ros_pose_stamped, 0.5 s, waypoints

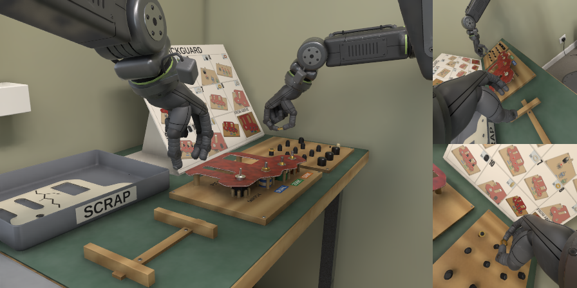R 596 -226 49, -17 -7 -98, 92 35 -18, 4, tips 15 26 90, 15 48 92, 5 38 53, -8 34 48, -18 34 43. L 384 177 108, 0 0 -100, -38 92 0, 40, tips 13 -13 104, 20 -66 105, 6 -65 105, -8 -34 56, -18 -33 50. Base. Camera -68 461 273, 78 -57 -26, -59 -81 1
right_pose: {position: {x: 0.5959, y: -0.2257, z: 0.0490}, orientation: {x: -0.566, y: -0.819, z: 0.075, w: 0.049}}
right_gripper: {position: 0.0040}
right_thumb: {thumb_x: 0.0147, thumb_y: 0.0265, thumb_z: 0.0901}
right_index: {index_x: 0.0154, index_y: 0.0484, index_z: 0.0918}
right_middle: {middle_x: 0.0053, middle_y: 0.0378, middle_z: 0.0527}
right_ring: {ring_x: -0.0078, ring_y: 0.0340, ring_z: 0.0483}
right_little: {little_x: -0.0180, little_y: 0.0338, little_z: 0.0435}
left_pose: {position: {x: 0.3837, y: 0.1775, z: 0.1079}, orientation: {x: 0.194, y: -0.981, z: -0.001, w: 0.002}}
left_gripper: {position: 0.0398}
left_thumb: {thumb_x: 0.0128, thumb_y: -0.0131, thumb_z: 0.1043}
left_index: {index_x: 0.0196, index_y: -0.0657, index_z: 0.1052}
left_middle: {middle_x: 0.0055, middle_y: -0.0653, middle_z: 0.1049}
left_ring: {ring_x: -0.0079, ring_y: -0.0339, ring_z: 0.0556}
left_little: {little_x: -0.0177, little_y: -0.0326, little_z: 0.0500}
base: {forward: 0.0000, left: 0.0000, turn_left: 0.000}

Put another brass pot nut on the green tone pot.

right_pose: {position: {x: 0.5211, y: -0.1500, z: 0.0720}, orientation: {x: -0.166, y: -0.976, z: 0.140, w: 0.024}}
right_gripper: {position: 0.0000}
right_thumb: {thumb_x: 0.0153, thumb_y: 0.0319, thumb_z: 0.0880}
right_index: {index_x: 0.0163, index_y: 0.0430, index_z: 0.0892}
right_middle: {middle_x: 0.0053, middle_y: 0.0374, middle_z: 0.0532}
right_ring: {ring_x: -0.0088, ring_y: 0.0350, ring_z: 0.0472}
right_little: {little_x: -0.0177, little_y: 0.0340, little_z: 0.0433}
left_pose: {position: {x: 0.3833, y: 0.1776, z: 0.1081}, orientation: {x: 0.187, y: -0.982, z: -0.001, w: 0.001}}
left_gripper: {position: 0.0394}
left_thumb: {thumb_x: 0.0130, thumb_y: -0.0128, thumb_z: 0.1043}
left_index: {index_x: 0.0196, index_y: -0.0651, index_z: 0.1052}
left_middle: {middle_x: 0.0053, middle_y: -0.0668, middle_z: 0.1049}
left_ring: {ring_x: -0.0087, ring_y: -0.0337, ring_z: 0.0549}
left_little: {little_x: -0.0175, little_y: -0.0326, little_z: 0.0501}
